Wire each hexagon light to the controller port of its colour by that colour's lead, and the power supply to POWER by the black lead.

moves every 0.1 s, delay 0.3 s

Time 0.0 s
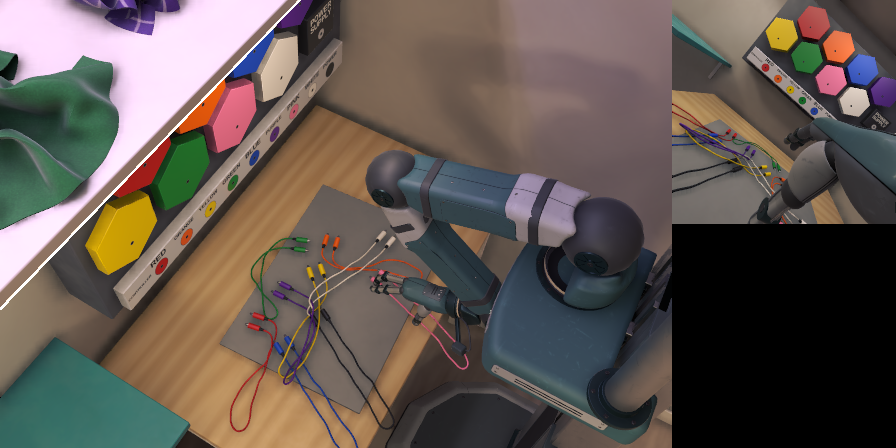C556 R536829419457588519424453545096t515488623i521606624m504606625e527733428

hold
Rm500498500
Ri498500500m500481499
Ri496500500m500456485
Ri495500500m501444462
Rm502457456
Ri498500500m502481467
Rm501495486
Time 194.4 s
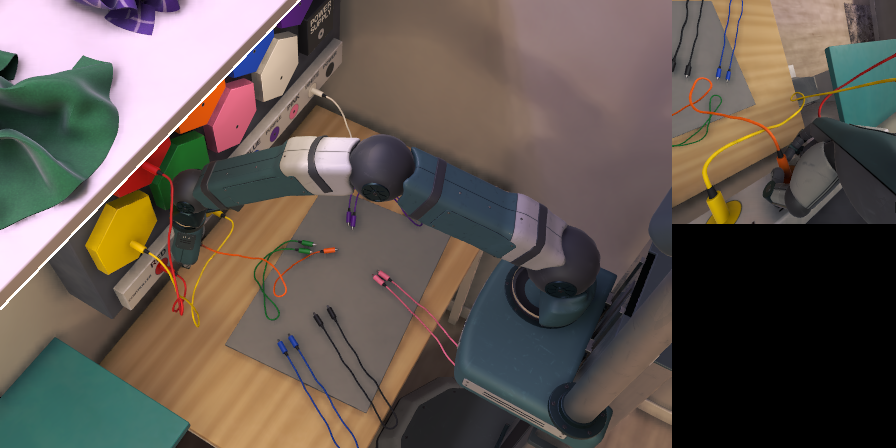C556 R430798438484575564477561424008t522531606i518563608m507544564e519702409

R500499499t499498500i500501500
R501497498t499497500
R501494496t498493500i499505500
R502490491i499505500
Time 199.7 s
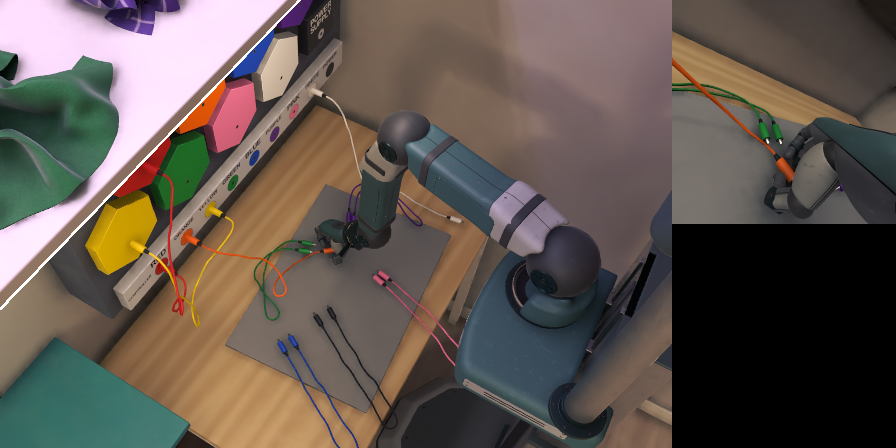C556 R499873476486598490445500584012t517527606i517567608m507543575e533734452

Ri501495500
Rt500502500
Rt500499499i500499499
Rt500503498i500497498m500500497
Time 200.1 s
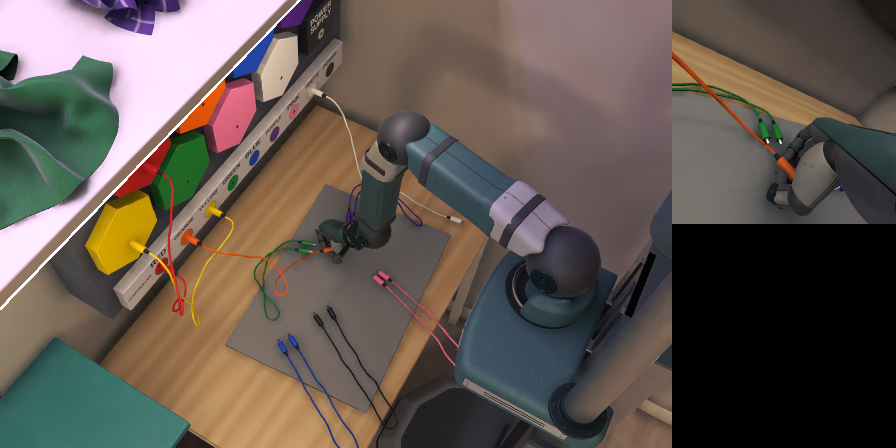C556 R499873476486598490445500584005t518532606i518561608m507543575e533734452

Rt501506497i501494497
Rt501507497i501494497m500500497
Rt501508497i501493497m500500497
Ri501493497m500500497
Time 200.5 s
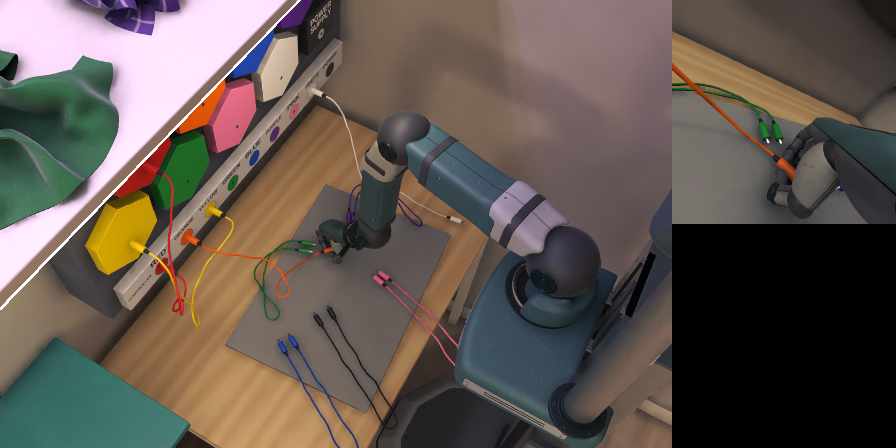C556 R499873476486599490445500584004t517532606i518559607m507543574e533734452

Rm500500497
Rt501507497i501492497m500500497
Rm500500497
R500500500501499500500t501506498i501493497m500500497
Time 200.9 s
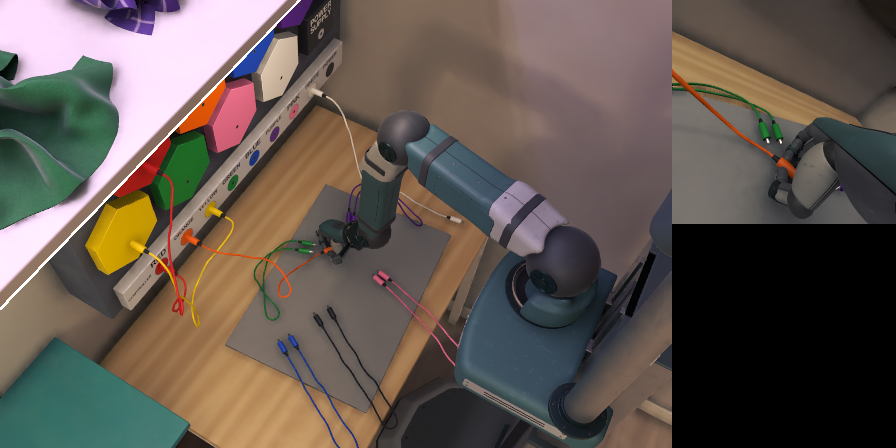C556 R499873476486598490445500584001t518534605i519557607m507543569e533734452

R500500500503493496500t501504498i501495497m500500497
R500500500507486492500t501503499i501496498
R499499500511478488500m500501498
R499499499515472486500t500502499i500497498
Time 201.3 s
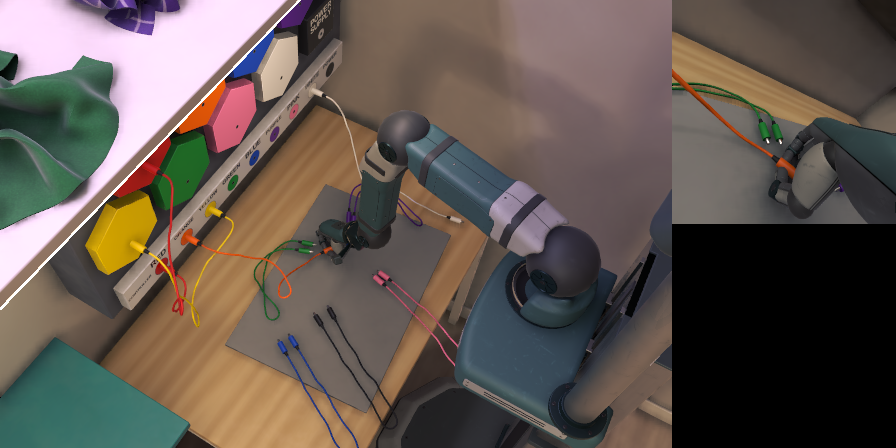C556 R499873476487599491444500583001t518534606i518557608m507543566e533734452

R498500499518469486500m500501500
R498500499521468487500t500501500i500497499m500500501
R499500499523469490500m500500503
R500500498524472492500i500498500
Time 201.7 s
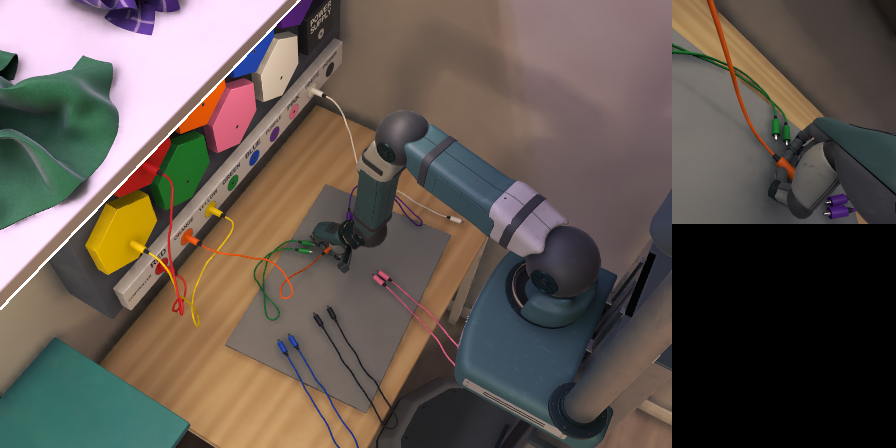C556 R499873477505600509418499558002t518534606i518558608m507544563e532733451

R500500498521478494500m500500503
R500501499516485496500
R500501500509492498500
hold
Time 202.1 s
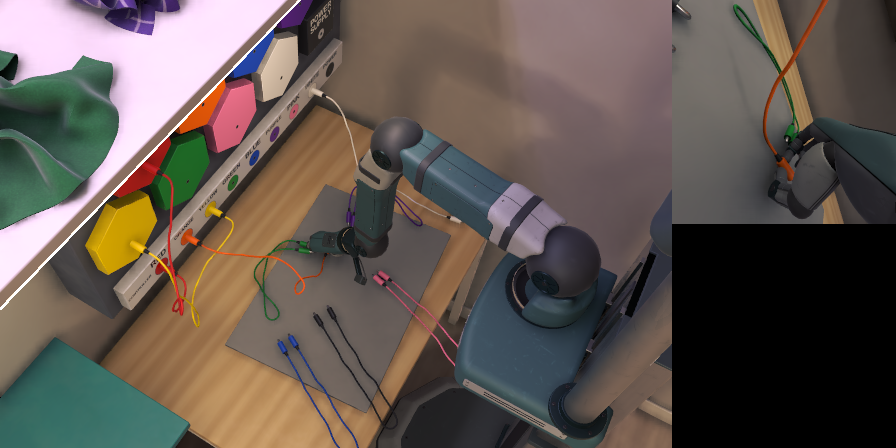C556 R499872478507589544402499518002t518534606i518558608m507544566e530735449

hold
hold
hold
hold
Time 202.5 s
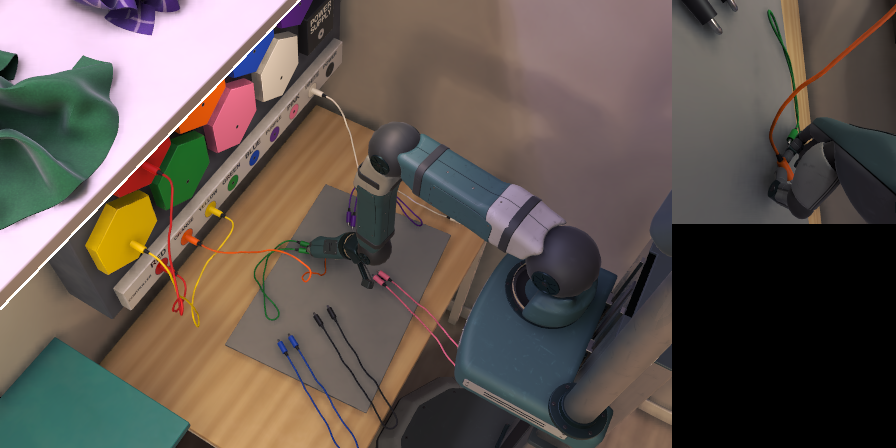C556 R499872478504584555400500507002t518534606i518558608m507544567e529737448

hold
R502496499t501503498i501496498m500500501
R505489498t501509495i502491495
R514481493t502515492i503485491m500500499
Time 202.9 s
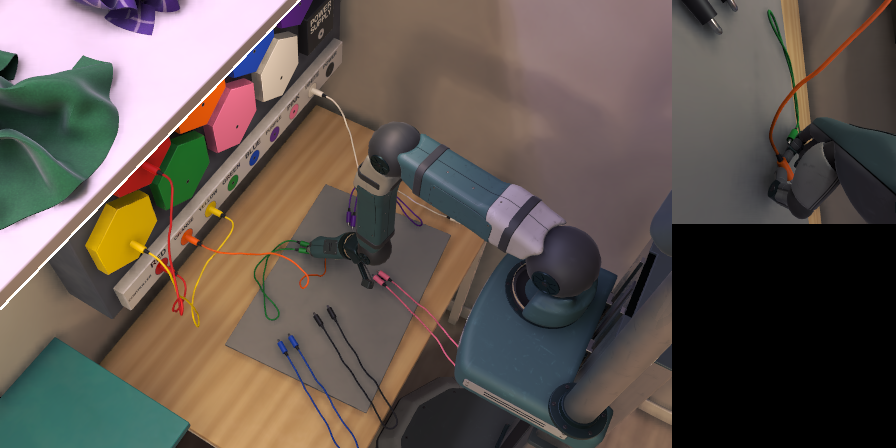C556 R499872478504584555400500507002t518534606i518558608m507544567e529737448

R523474487500501500500t501512494i502489493m500500497
R528470483t501508497i501492496
R528466482500501499500t501510496i502490495m500500497
R523460482501498497500t501512494i502488493m500501497
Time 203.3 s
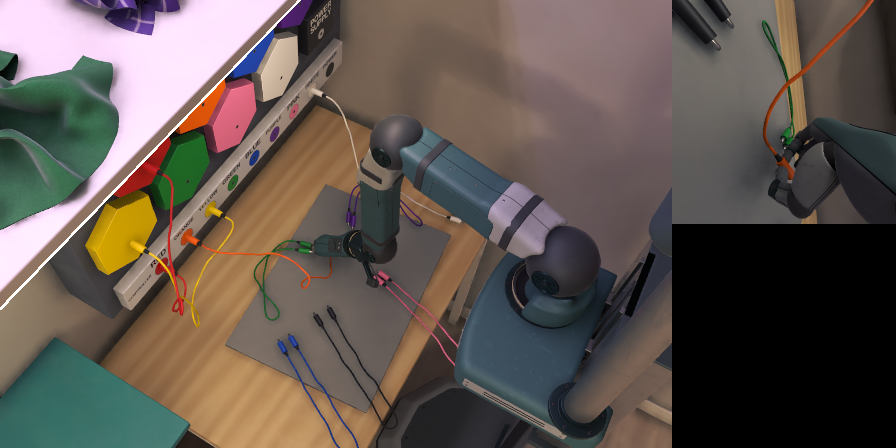C556 R503866476504584554400500508000t518535605i519557607m507544568e529733448

R517453482502494495500t502514492i503486491
R506447482503490492500t502516491i500485489
R497442483504486490500t504517491i500483488
R493440483504484489500
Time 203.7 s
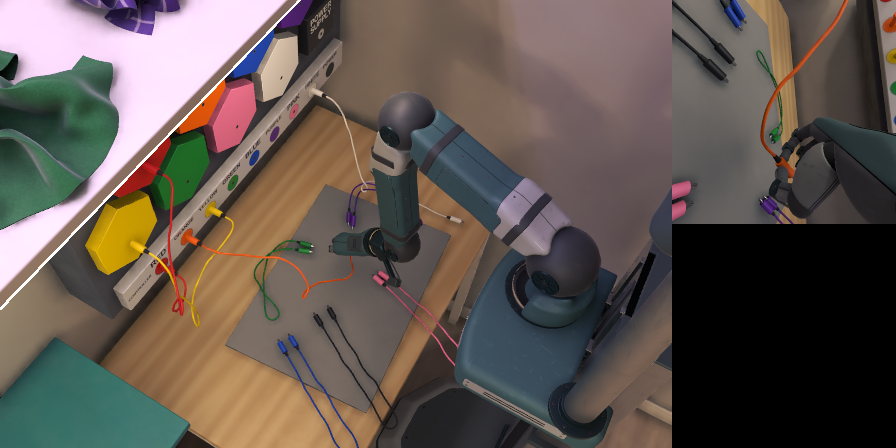C556 R513850468506583556400503506000t517535605i523556608m507545563e532718447

R491440483504483489500
R490440483505483489500i504484489
R490440483505483490500
R489439483505482490500
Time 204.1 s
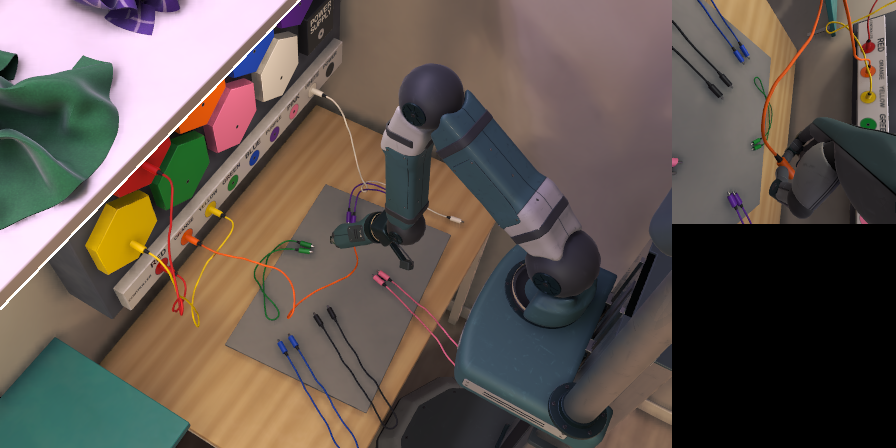C556 R512825460505579562403517486000t518536605i519556607m507545563e538691436

R489439483504482490500
R489440483504482490500
R490439483505482490500
R490439483505481490500
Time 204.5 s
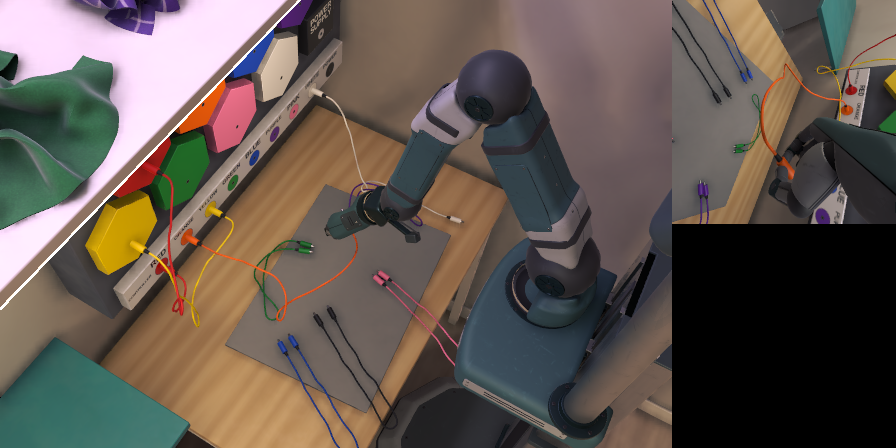C556 R508799453499573568413533463000t518536605i519557607m507545563e555668418

R489439482505481491500
R489439482504482491500
R488439484504482491500
R485440487504482492500
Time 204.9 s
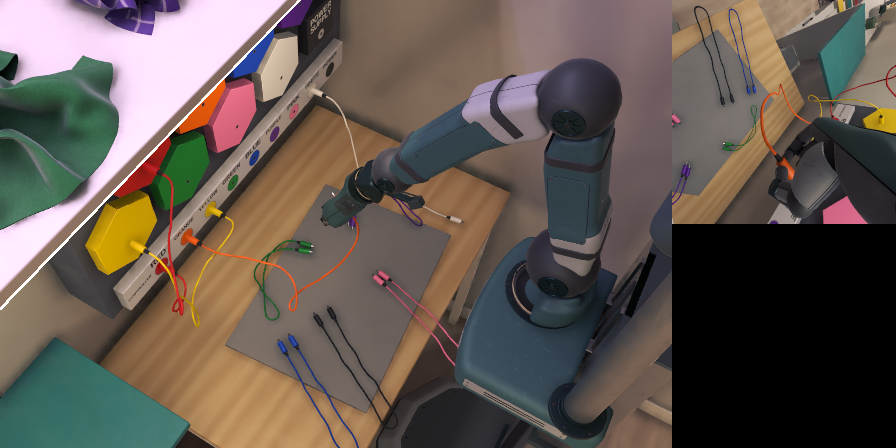C556 R504773446490569572431547445000t518536605i519557607m507545563e577656402

R479443491504483493500
R468452501503487494500
R458464512502492495500
R452479521
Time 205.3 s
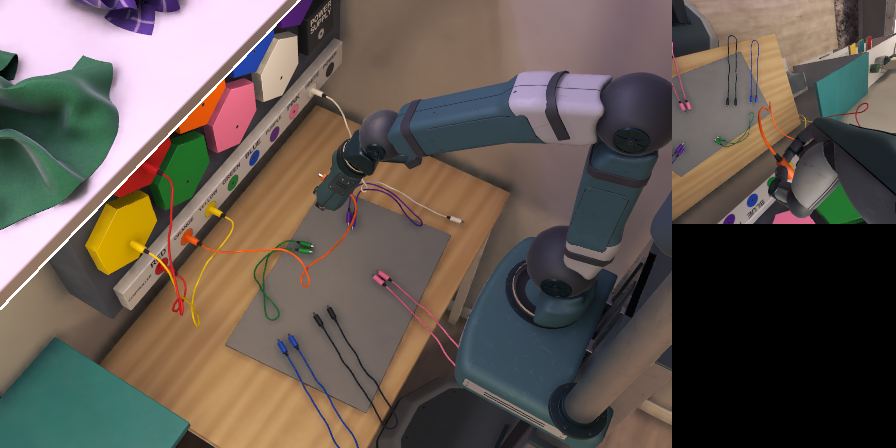C556 R498747440478566572454558433000t519536605i519557607m507545563e592654394

R451489526
R452494528501501500500
R453495529
R453496529500502501500
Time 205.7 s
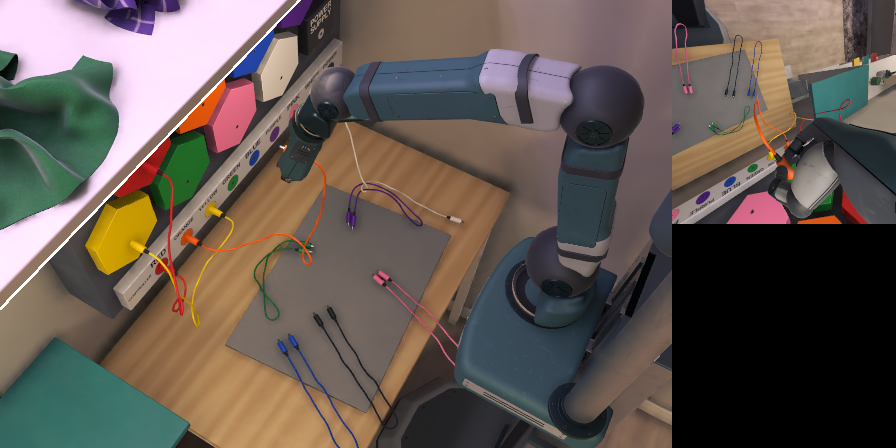C556 R483735443475566571465562430000t519536605i519557607m507545563e582655398

R454497528500502501500
R462497524
R472497518
R486498509
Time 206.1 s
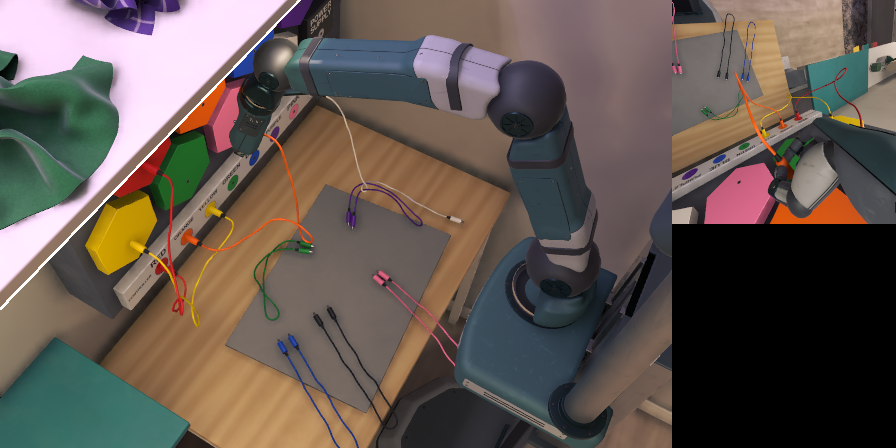C556 R460732457477566572463563431000t519536605i519557607m507545563e562661406

R496499503500500501500t501516491i504483488
hold
R501500500
hold
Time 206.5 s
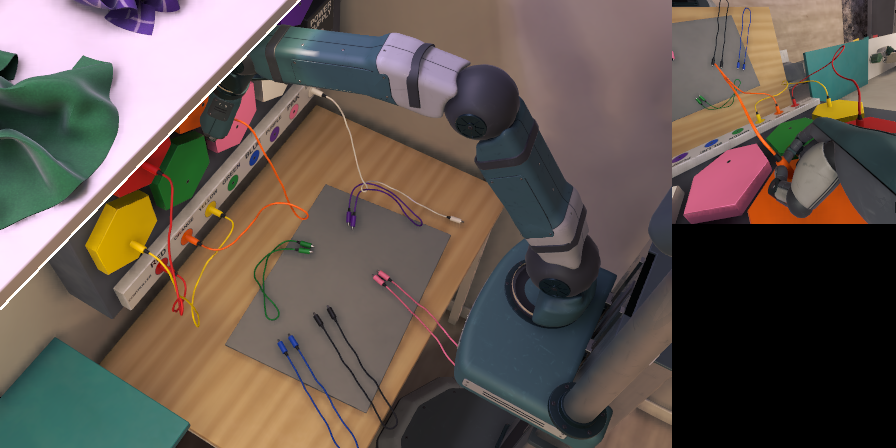C556 R449731463478565572463563432000t519536605i519557607m507545563e550669411

hold
hold
hold
hold
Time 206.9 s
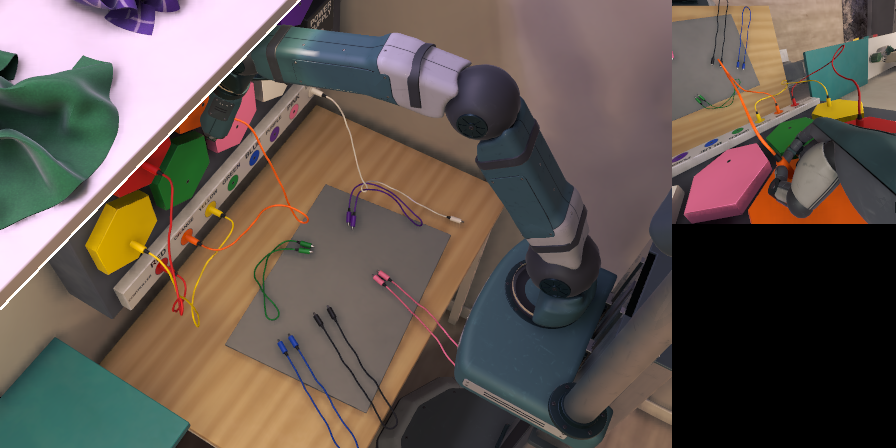C556 R449731463477565572463563432000t519536605i519556607m507545563e550668411

hold
hold
hold
hold
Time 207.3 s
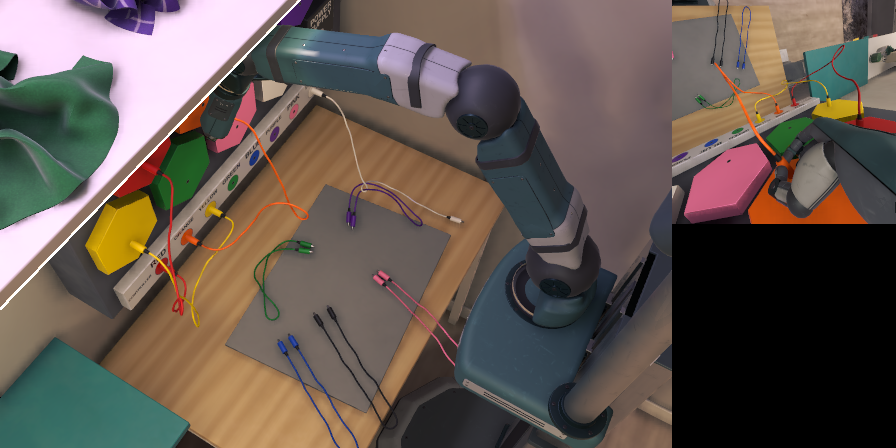C556 R450731463477565572463563432000t519536605i519556607m507545563e550668411

R498501502500500500500
R496501504
R496501503
R498500502
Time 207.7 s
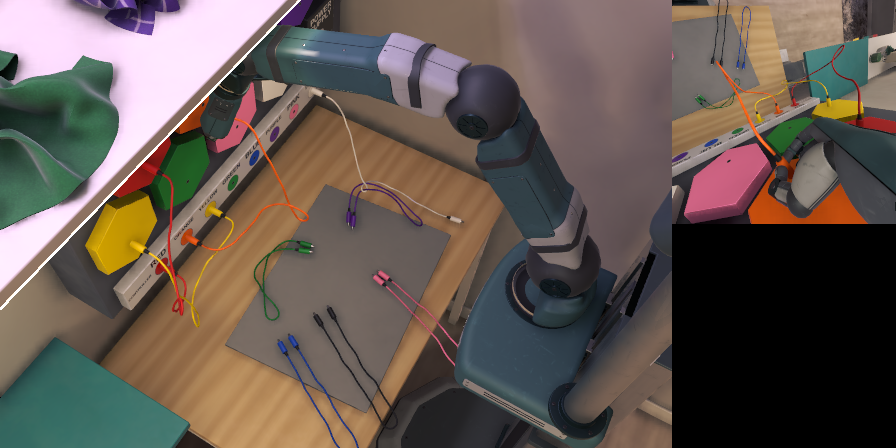C556 R450731463477565572463563432000t519536605i519556607m507545563e550668411

R498499501
R498499501
R498500502
R498500503
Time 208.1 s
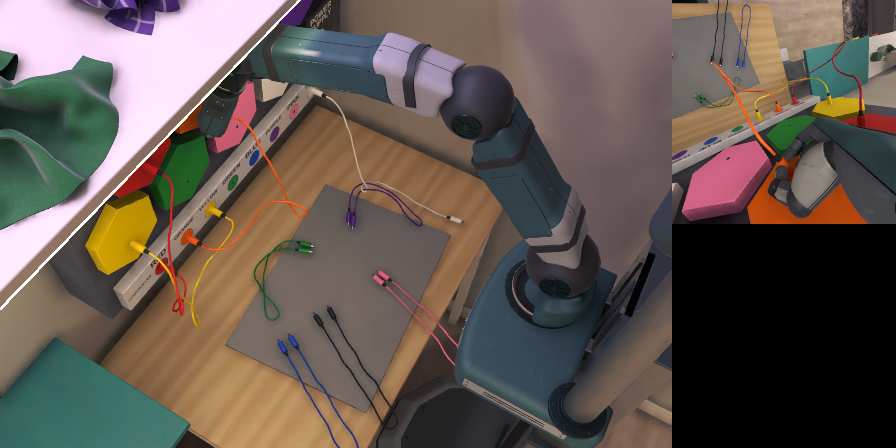C556 R448732464477565573463563432000t519536605i519556607m507545563e549670412

R498501501
R497501500
hold
R498499500
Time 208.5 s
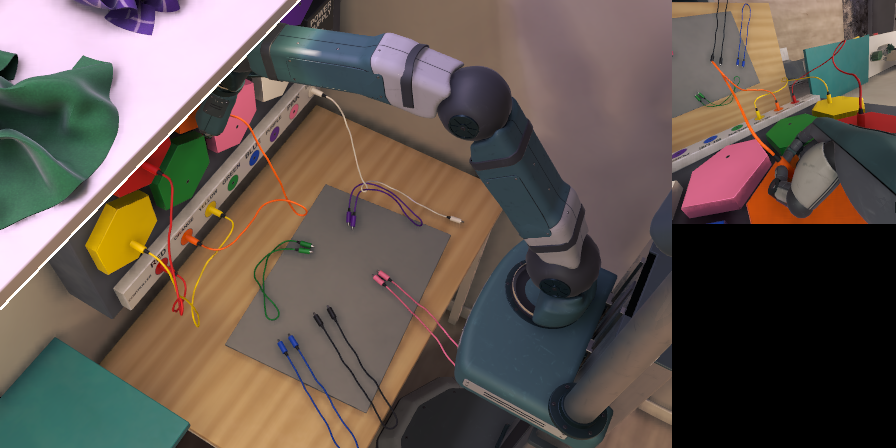C556 R447731465478565573463563432000t519536605i519557607m507545563e548670413

R498498500
R498497500
R497497499
R497496499t500516492i504483487
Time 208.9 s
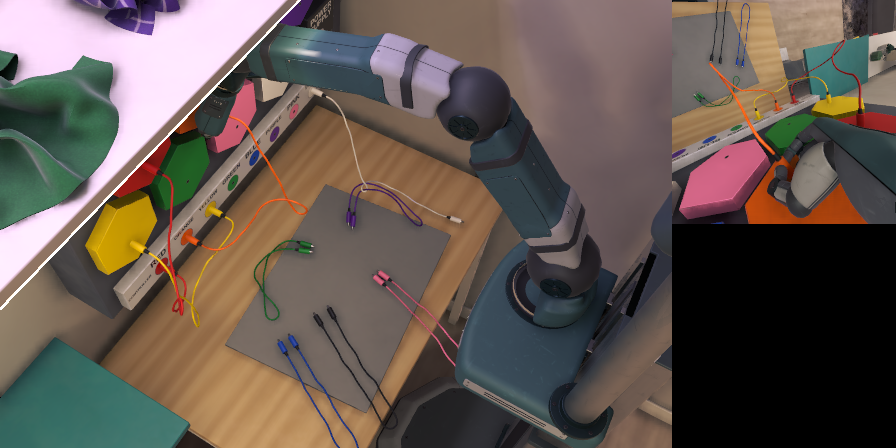C556 R447731464477565572463563432000t520536605i519556607m507545563e548671413

R497496499
R497496499
R497496499
hold
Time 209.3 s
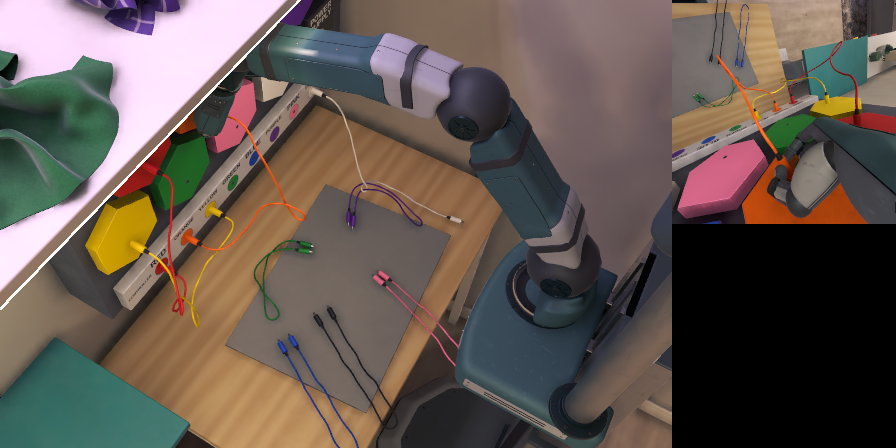C556 R447730464477565572463563432000t520536605i519557607m507545563e548671412

hold
hold
R495496500500499500500
R493496501
R492496502t499515493i504482486
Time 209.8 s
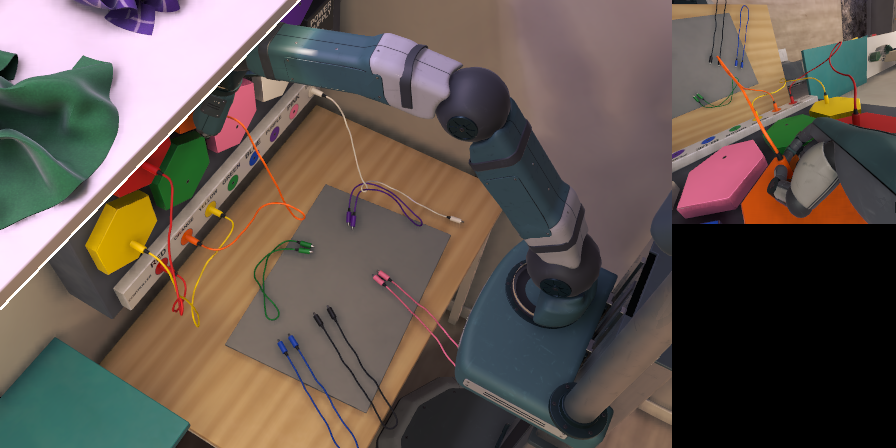C556 R447730463478566572463563432000t520536605i519557608m507545563e547671412

R492497503
hold
hold
hold
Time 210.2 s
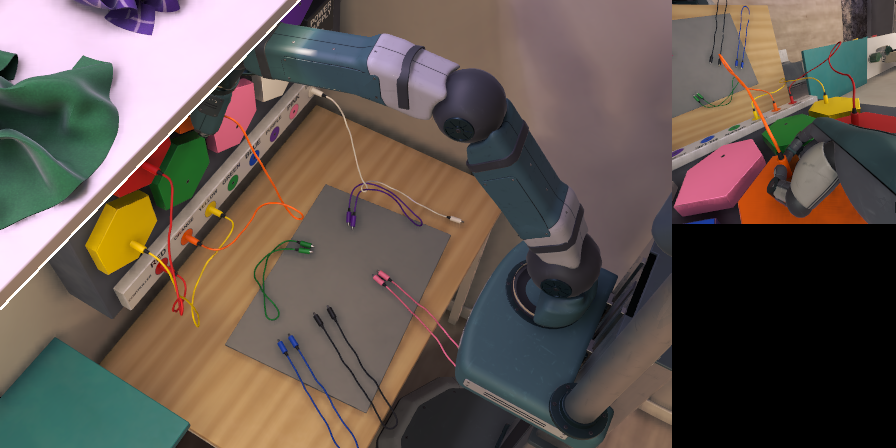C556 R445730464477566572464563431000t520536605i519557608m507545563e546672413

hold
hold
hold
R495498502500499500500
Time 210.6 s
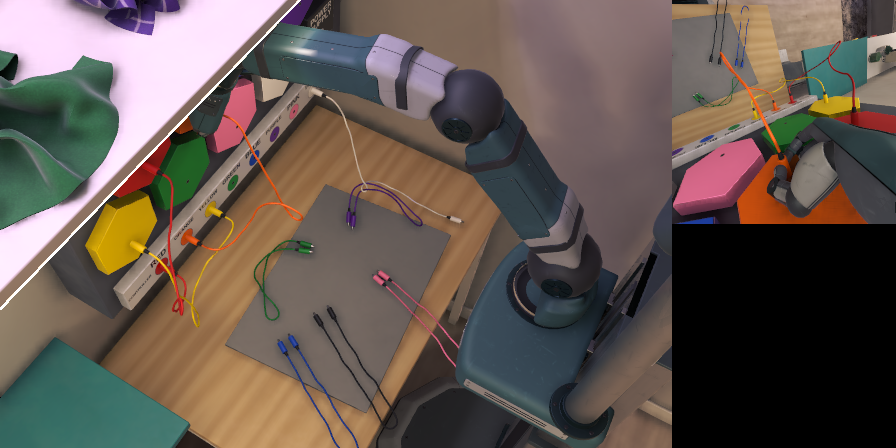C556 R445730464477566572464563431000t520536605i519557607m507545563e545672413

R495498503500499499500
R494499503500499499500
hold
R494499504501499500500
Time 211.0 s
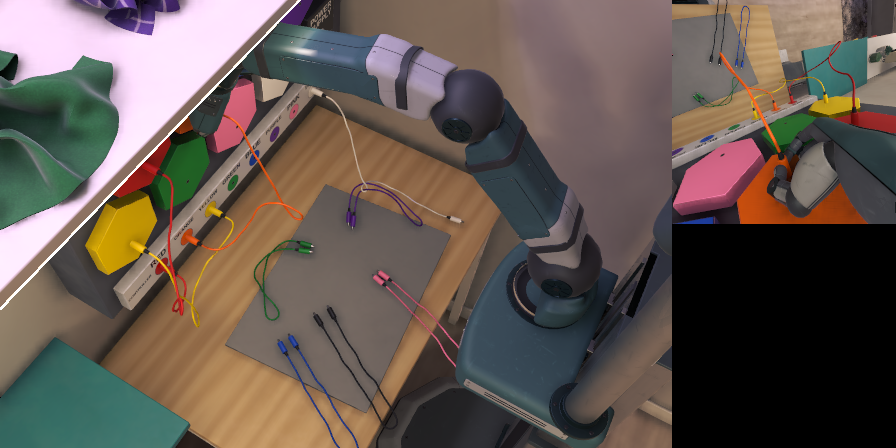C556 R445730464477566572464563431000t520536605i519557607m507545563e545672413

hold
Rt500517491i503483489
hold
R495499503
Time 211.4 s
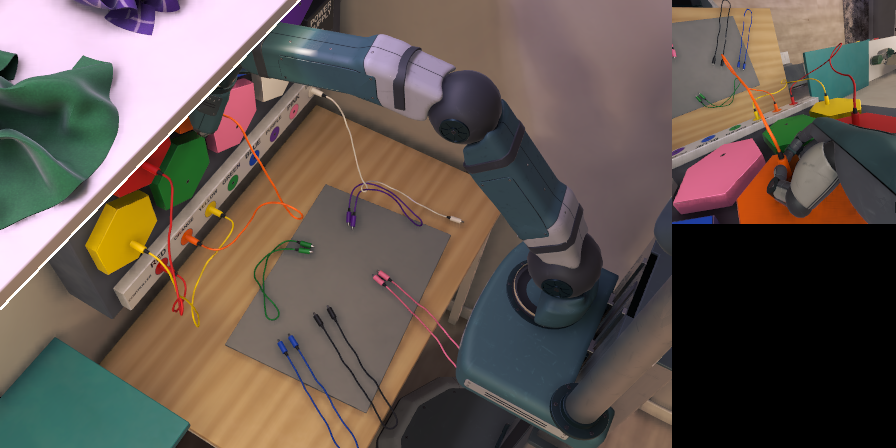C556 R445730464477566572466564431000t520536605i519557607m507545563e545673413

R498499502500500500500
R500500500t499513494i502487492
Rt500504498i501495498
Rt500499500i500501500
R499500501t500496501i500503500
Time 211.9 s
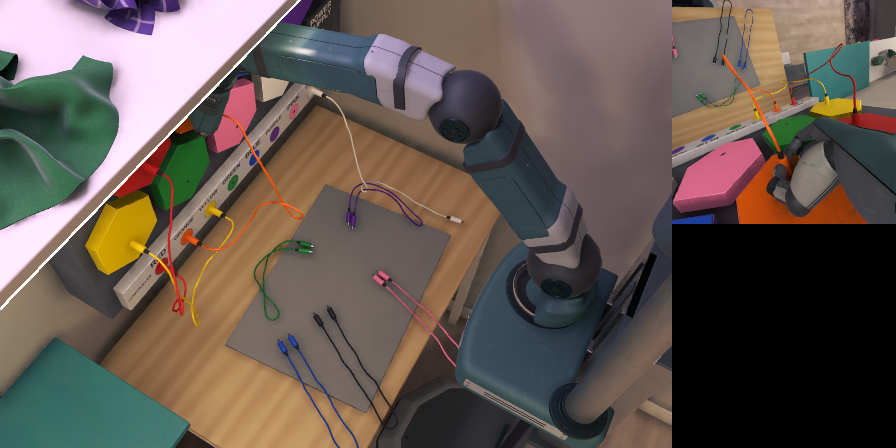C556 R445730464477566572467564431000t521536605i519557608m507545563e545673413

Rt500495501i500505499
Rt498491501i499509499m500499505
Rt497493501m500499506
Rt497498500i498504500m500500506
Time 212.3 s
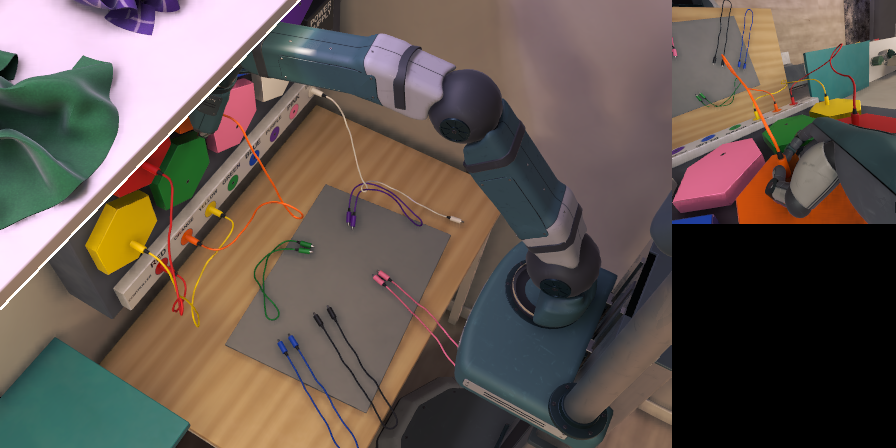C556 R445730464477566572467564431003t521534605i519559608m507545563e545672413

Rm499500506
Rm499499505
R501499499t500498500i500502500m500499504
R501497497t500498500m500500502
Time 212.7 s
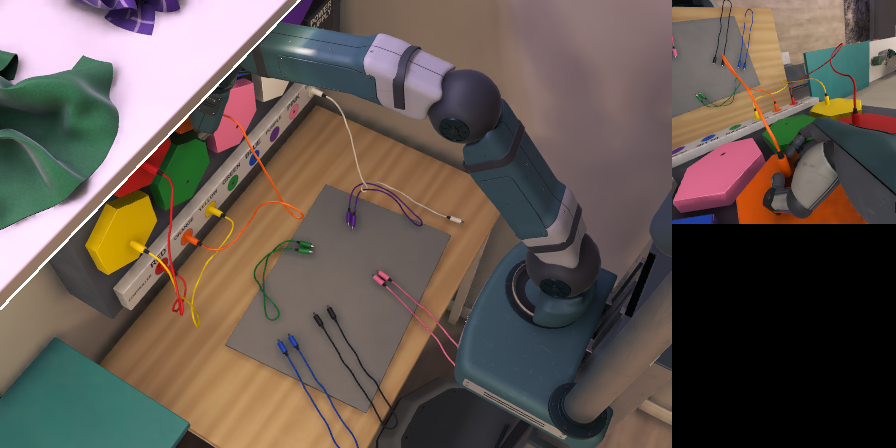C556 R445730464477566572467564431014t518526606i518567607m507544569e545672413

R503496495t499494500i499505500
R507495491m500500501
R513494487t499494500i499506500
R520495485500499500500t498490505i498510505
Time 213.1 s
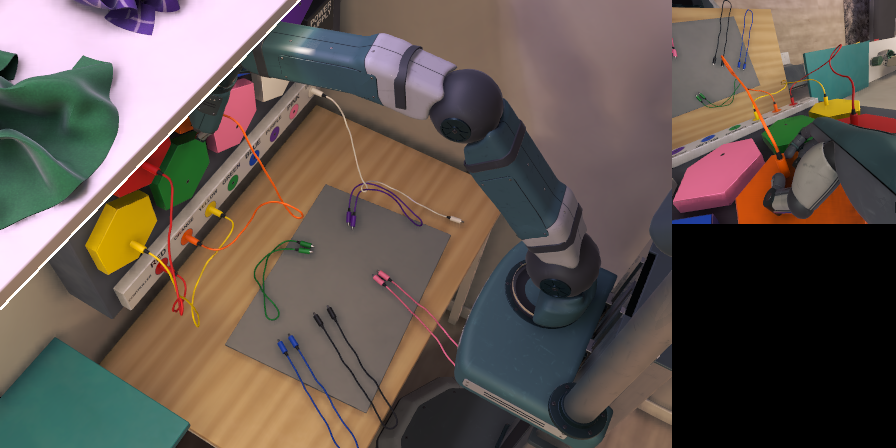C556 R445729463477566572467564431015t518526606i517569607m506544574e546672413

R528498482500498500500
R540499475500497500500
R552499469500497500500
R559499465500498499500
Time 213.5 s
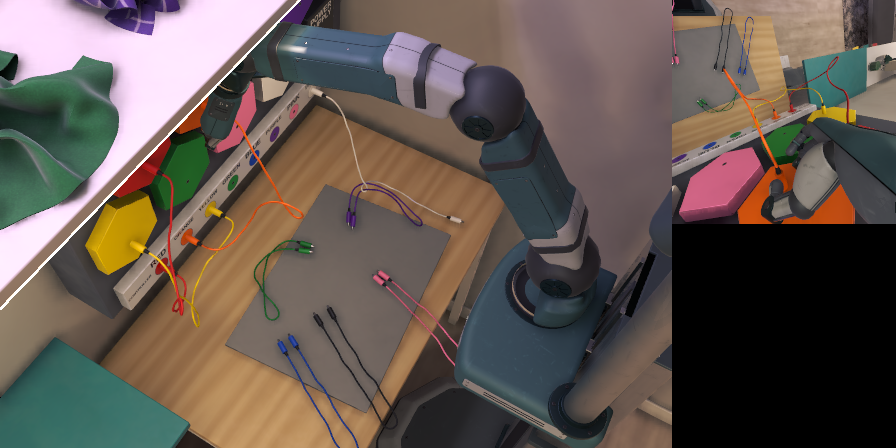C556 R452727458476566571467564430029t516517609i516578610m506543574e552667410

R560501465499499499500
R557509469497503500500
R552519475495509502500
R537531488492518503500
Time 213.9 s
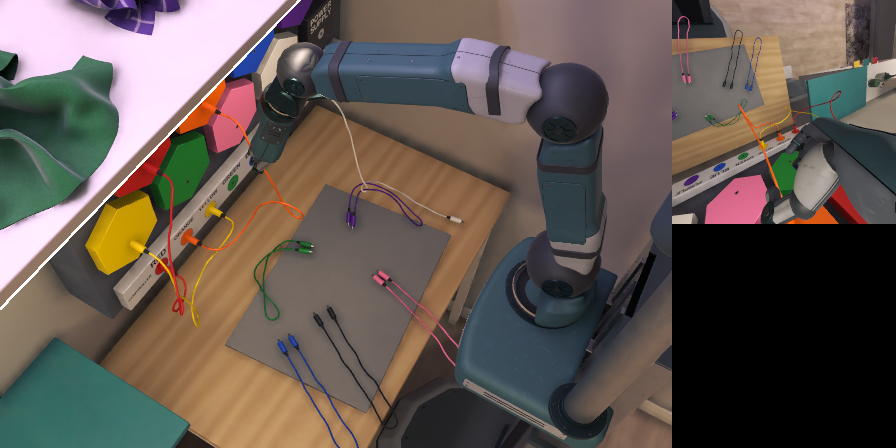C556 R474727445473565571470564429034t515512611i515581612m506543574e573657401

R520540501490526505500
R506545511488530505500
R500546515488531506500
R500546516489531507500
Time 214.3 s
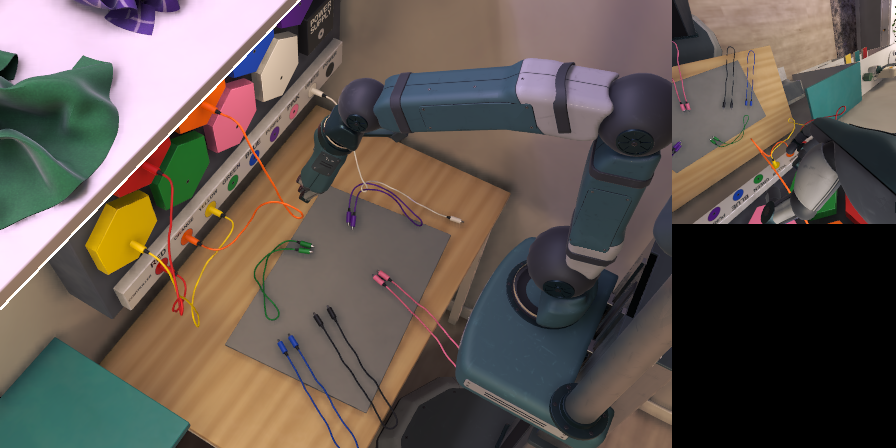C556 R494737437483570569454557432035t515512611i515581612m506543574e592654394

R500545516489531508500t500498504i500505507
R500545516489531508500t501494511i501506513
R499545517489531508500t500493512i501505511
R500546517489530508500t500494509i500504506
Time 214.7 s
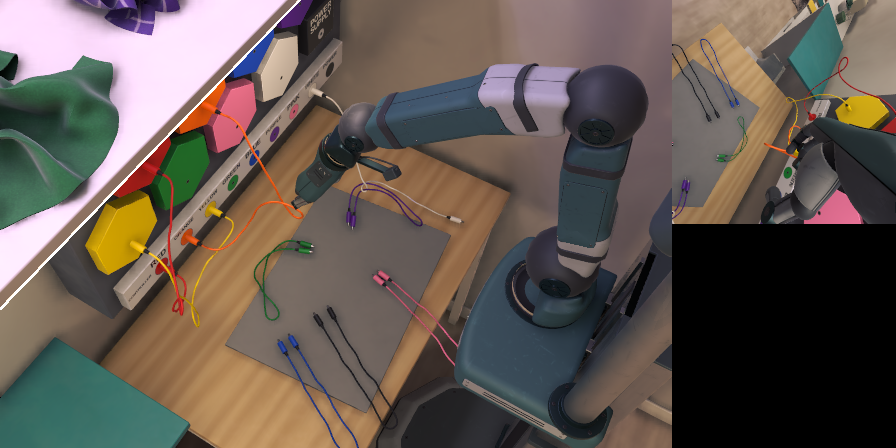C556 R496755442504579561425542449035t515512611i515581612m506543574e583655398

R500546517489530509500t502497504
R500546517489530510500t502498501
R500546517489530510500
R500546517489530510500t498499500
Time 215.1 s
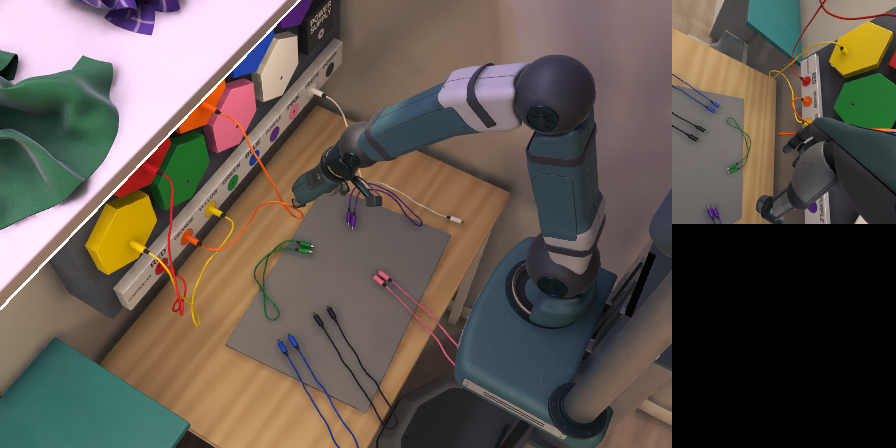C556 R496775448518590541405527483046t515505623i515588625m506543574e570658405

R501546517489530510500
R501546517489529511500
R501546517489529511500
R500546517489529512500
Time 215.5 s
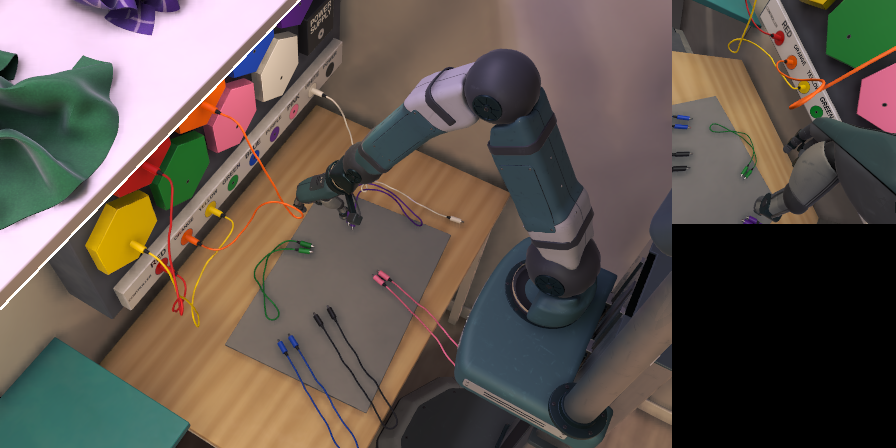C556 R496798455517598513405513529048t516503624i515590626m506543574e557666416

R501547517490529512500
R501547517490528512500
R501547517489528512500
R501546516489527513500
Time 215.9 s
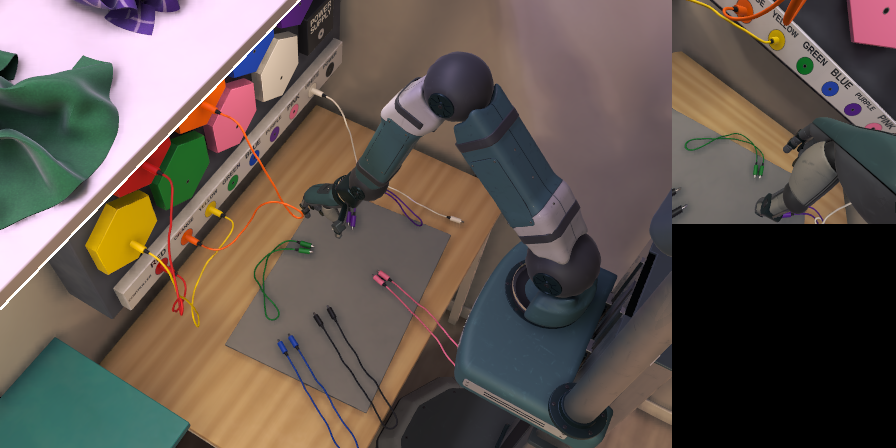C556 R496817461502600492425507565049t515503625i515590626m506543574e546679429

R501546516490526513500
R502548514491523512500
R502548512492520510500
R501542508495512506500
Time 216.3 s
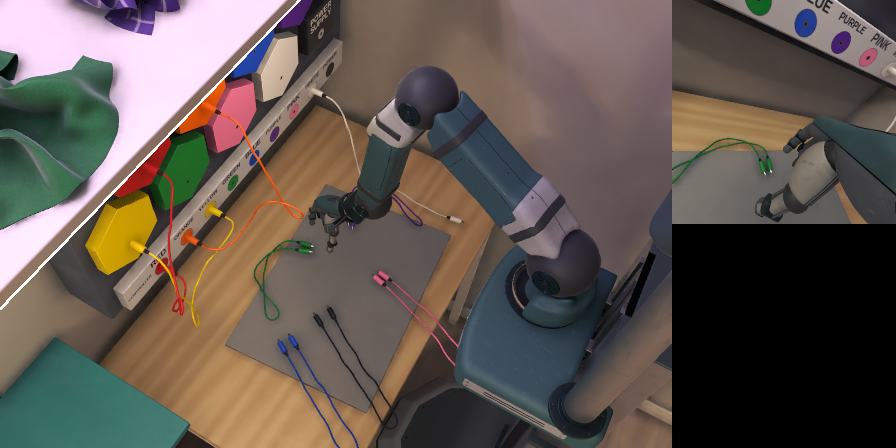C556 R495837467478595479456509589048t515503625i515590626m506543574e537697440

R501532504
R501517501
R501505501
hold
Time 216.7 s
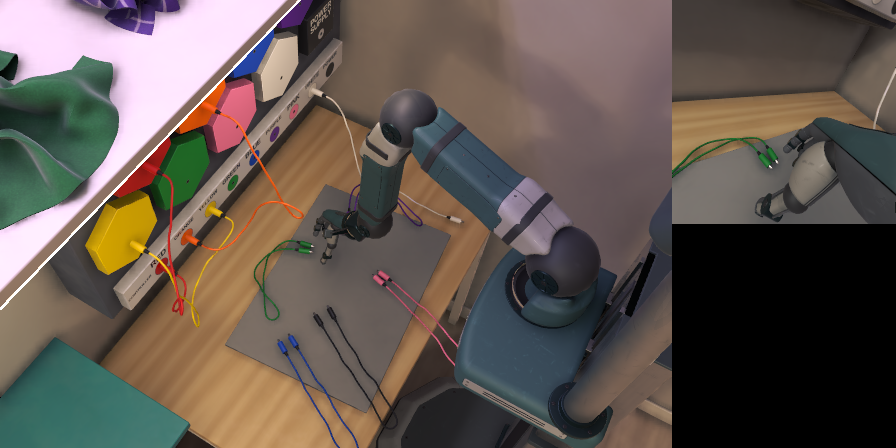C556 R494854470462590477476514596048t515503625i515590626m506543574e533717448

hold
hold
hold
R491501498500498500500
R482504496500496500500
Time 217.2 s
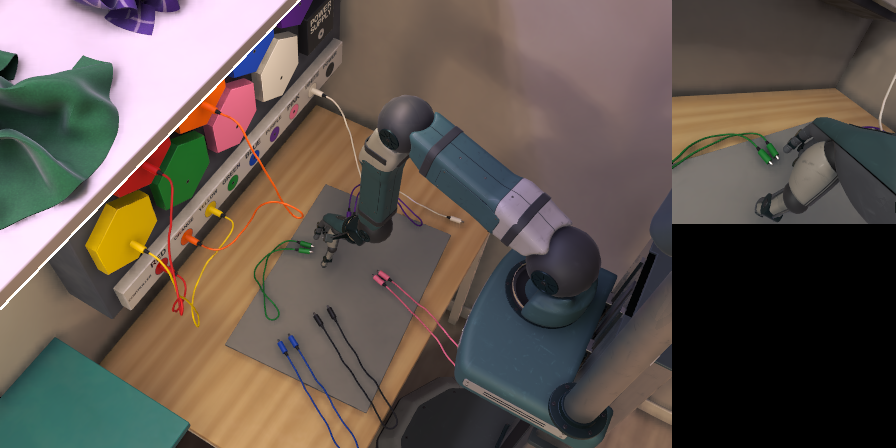C556 R495859471462590478476514596048t515503625i515590626m506543574e532722449

R480507495500496500500
R484509496500497500500
R491510497
R497510499
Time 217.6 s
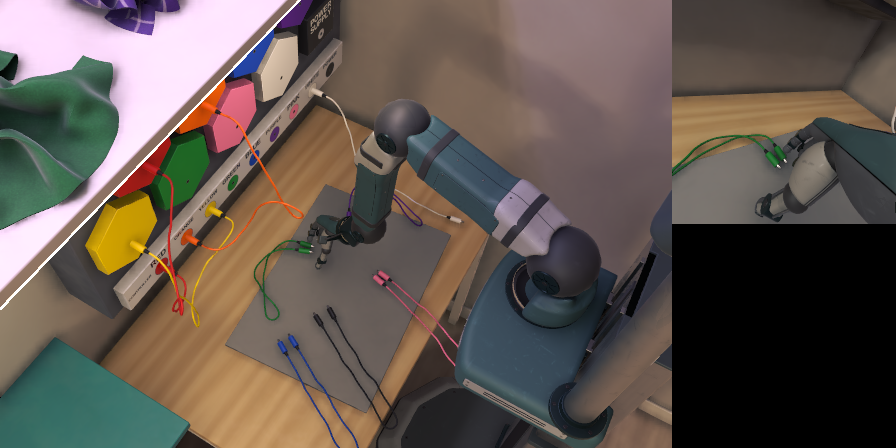C556 R490860470463590476473514595048t515503625i515590626m506543574e531723447

R500510500
R500509500
R500505501
R501502503
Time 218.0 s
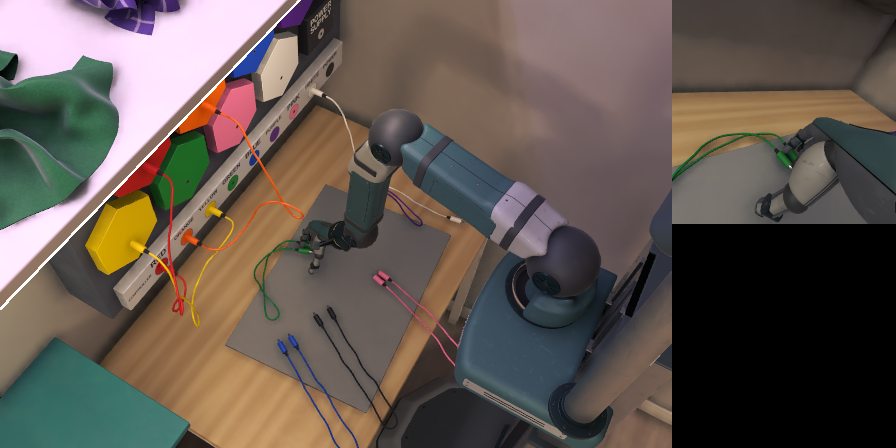C556 R487864469463590476471514595048t515503625i515590626m506543574e528727446

R503500509500502500500
R504500514500503500500
R505499517500503500500
R504500516500503500500t500501499i500497496
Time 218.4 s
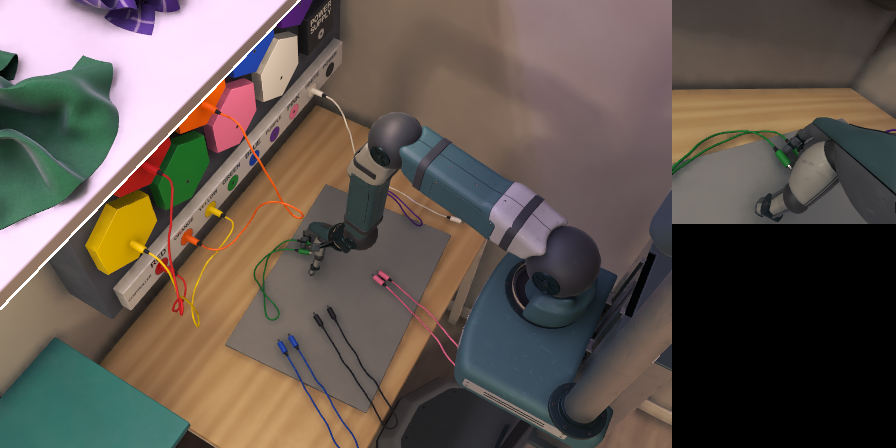C556 R487866469463590476471514595048t515503625i515590626m506543574e528730446

R500500510501501501500t501506494i501489483
R497501503503498501500t501511485i501489482
R495502500504497501500t500511484i501491487
R495502499504497501500t500509487i501491496
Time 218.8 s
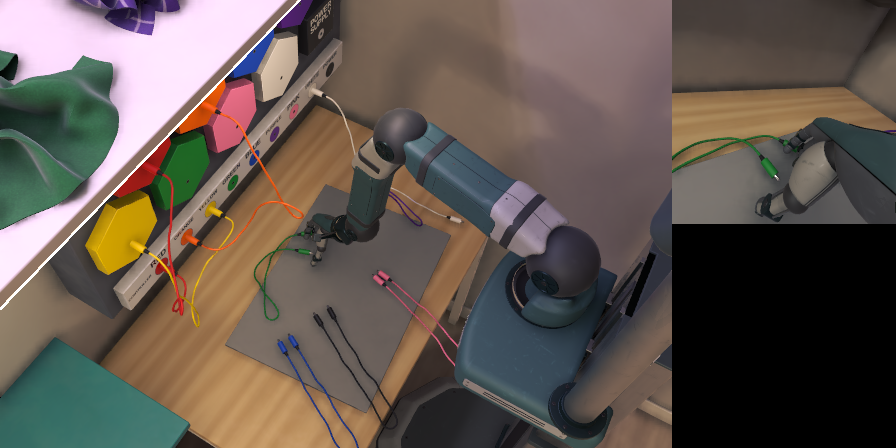C556 R488866476462590478476514596046t515504624i515587624m506543574e531730449

R495503499504497501500t501511494i501490500
R494503499504497501500t501508498i501495500
R494503499504497501500t501504499i501496499
R495504498504497501500i500498500
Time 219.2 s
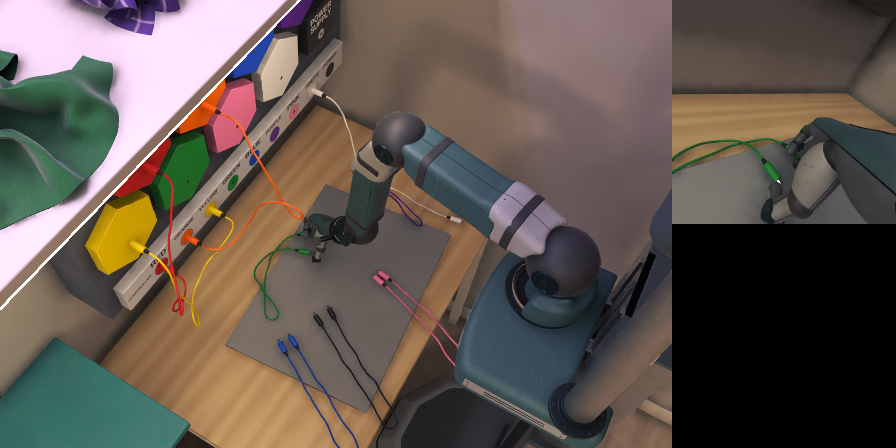C556 R486867476461590481471508595026t516517608i516573608m506543574e530732449

R495504498503497501500i500498500
R494504499503497501500t500502500
R496504500
R499505500t500504499i501495498m500500499
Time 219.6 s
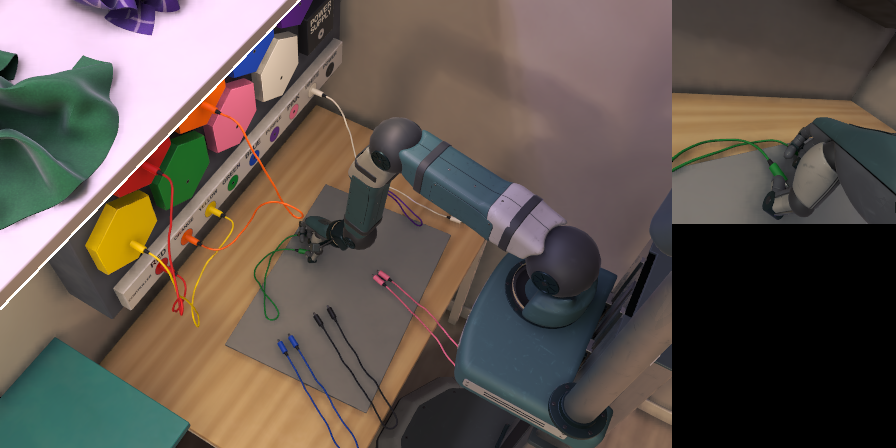C556 R484869476461591483466503594017t517523606i517568608m506543574e529735448

R500505500t500502500i500499500m500501500
R501505500t501504499i501496499m500500499
R500505500t500500501i499502501m500500501
R500505500
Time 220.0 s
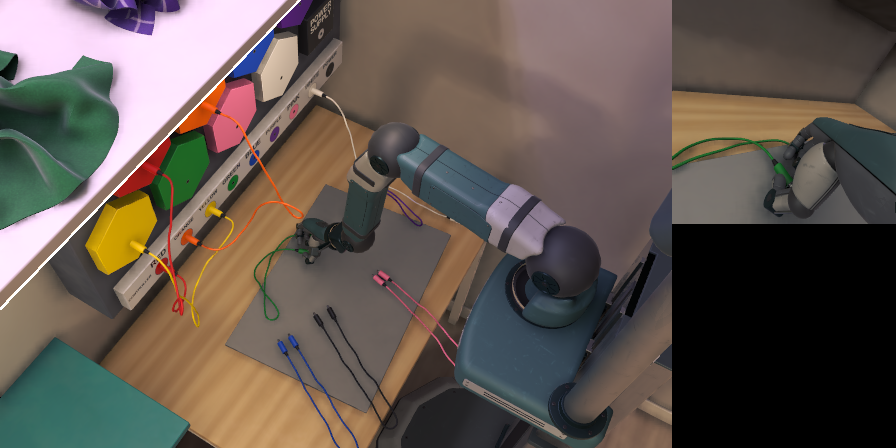C556 R482870476461591485464501593014t517525606i517566608m506543574e529737448

hold
Ri500501500
R500501500
Ri500501500
